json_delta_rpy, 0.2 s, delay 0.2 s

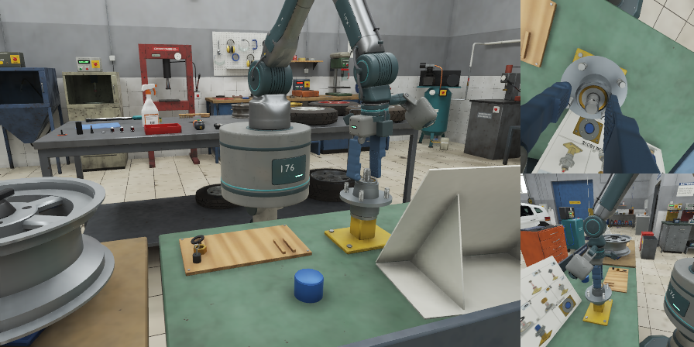R 529 -15 182, 1 8 -100, 13 99 9, 52. Base. Camera 1096 -707 418, -82 51 -27, 53 85 0

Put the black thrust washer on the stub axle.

{"arm": {"position": {"x": 0.4, "y": 2.0, "z": -0.1}}}
